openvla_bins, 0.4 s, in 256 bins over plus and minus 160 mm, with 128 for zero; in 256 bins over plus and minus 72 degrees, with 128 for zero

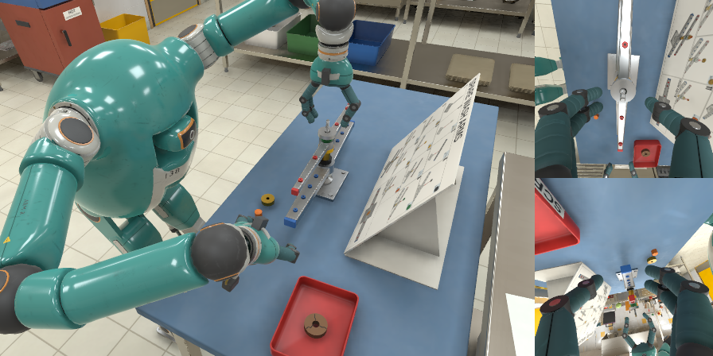R 8 114 708, 30 8 95, -86 -41 30, 58, tips 0 -38 146, 12 37 146, -12 37 147. L 140 -137 858, 5 76 65, 89 26 -37, 59, tips 0 38 145, 12 -38 146, -12 -37 146. Base. Camera 663, -4 -75 -66

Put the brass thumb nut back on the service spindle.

128 128 128 128 128 128 117 128 128 128 128 128 128 128 128 128 87 126 111 128 128 128 121 128 128 129 128 128 128 128 128 128 128 128 128
